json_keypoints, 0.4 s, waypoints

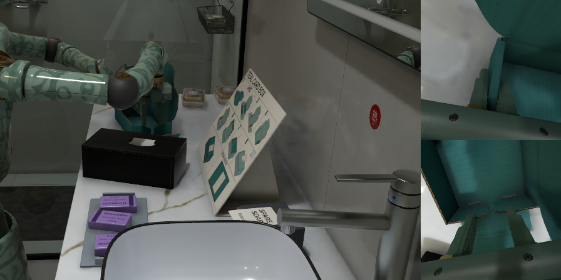R 575 -125 68, 0 1 -100, 100 -6 0, 44. L 615 105 24, 68 -5 -73, -7 -100 0, 10. Base. Camera -18 -1657 658, 43 82 -37, 89 -45 5
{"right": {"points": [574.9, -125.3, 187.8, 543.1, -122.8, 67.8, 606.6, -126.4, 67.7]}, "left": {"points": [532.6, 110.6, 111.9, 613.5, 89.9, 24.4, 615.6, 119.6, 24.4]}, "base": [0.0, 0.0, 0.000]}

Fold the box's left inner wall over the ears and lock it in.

{"right": {"points": [576.7, -126.1, 175.8, 544.1, -124.3, 55.8, 608.9, -127.7, 55.7]}, "left": {"points": [534.4, 110.9, 93.1, 616.3, 91.2, 6.4, 618.1, 120.0, 6.4]}, "base": [0.0, -0.2, -0.001]}
